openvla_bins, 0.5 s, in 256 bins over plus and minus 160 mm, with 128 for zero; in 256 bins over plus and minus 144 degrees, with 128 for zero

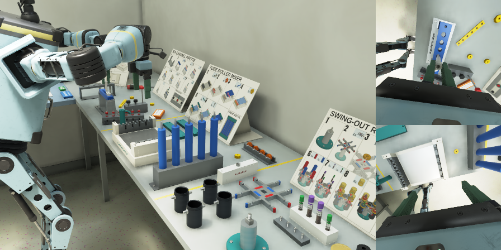R -174 -129 1410, 0 93 38, 45 34 -82, 110. L -434 -231 1976, -1 93 38, 88 -17 43, 17. Base. Camera 1508, 0 -93 -38

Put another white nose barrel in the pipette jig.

128 128 128 128 128 128 255 128 164 143 128 128 128 0 128 128 128
